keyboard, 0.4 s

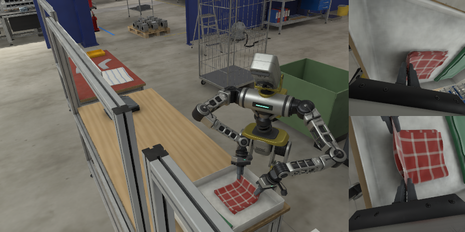R 309 1128 1173, -12 89 -45, -84 -33 -44, 4. L 376 1127 1046, -44 88 16, -83 -34 -44, 5. Base. Camera 1977, -3 51 86, 100 6 0

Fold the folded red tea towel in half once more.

R> d1 r17 k5 j9 x1 L> d1 r16 k5 j9 x1
